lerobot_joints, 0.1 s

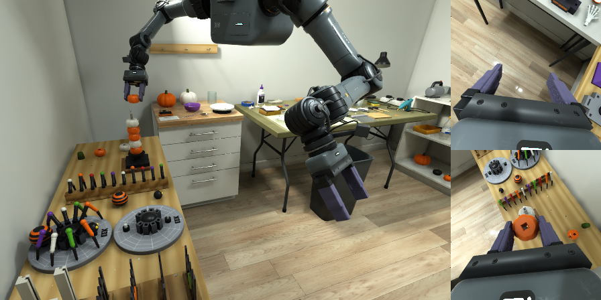R joints 60 90 -95 126 -23 -2 -120, 378 -290 1041, 39 52 -76, 80 -60 0, 51. L joints -35 31 28 114 -12 -89 -78, 236 631 979, -9 64 -77, 99 14 0, 94. Torso joints 659. Base. Camera 715 817 1297, -55 -72 -42, -80 60 2
{"right_j1.pos": 59.7, "right_j2.pos": 89.5, "right_j3.pos": -95.3, "right_j4.pos": 126.2, "right_j5.pos": -23.0, "right_j6.pos": -2.2, "right_j7.pos": -119.5, "right_grip.pos": 55, "left_j1.pos": -35.0, "left_j2.pos": 31.4, "left_j3.pos": 27.7, "left_j4.pos": 113.6, "left_j5.pos": -12.4, "left_j6.pos": -89.3, "left_j7.pos": -78.3, "left_grip.pos": 100, "t1.pos": 658.8, "forward.pos": 0.0, "left.pos": 0.0, "turn_left.pos": 0.0}

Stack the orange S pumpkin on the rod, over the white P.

{"right_j1.pos": 60.1, "right_j2.pos": 86.5, "right_j3.pos": -94.4, "right_j4.pos": 125.9, "right_j5.pos": -24.0, "right_j6.pos": -4.3, "right_j7.pos": -117.5, "right_grip.pos": 50, "left_j1.pos": -34.9, "left_j2.pos": 31.4, "left_j3.pos": 27.8, "left_j4.pos": 113.5, "left_j5.pos": -12.5, "left_j6.pos": -89.3, "left_j7.pos": -78.3, "left_grip.pos": 100, "t1.pos": 658.8, "forward.pos": 0.0, "left.pos": 0.0, "turn_left.pos": 0.0}
